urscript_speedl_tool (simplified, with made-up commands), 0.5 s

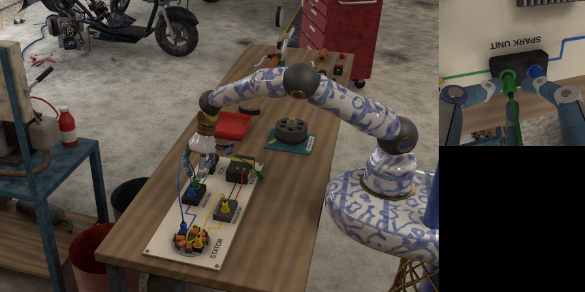R -68 932 1378, -18 97 -14, -77 -23 -59, 27, tips 0 -21 147, 18 11 147, -19 12 147. Base. Camera 1857, 0 51 86, 100 0 0

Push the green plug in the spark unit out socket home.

speedl(in_tool([-0.001, 0.000, -0.003, 0.16, 0.01, 0.00]), a=5)
rq_move(208)
set_thumb([0.000, 0.000, 0.000])
set_index([0.000, 0.000, 0.000])
set_middle([0.003, -0.003, 0.000])
set_base([0.000, 0.000, 0.000])
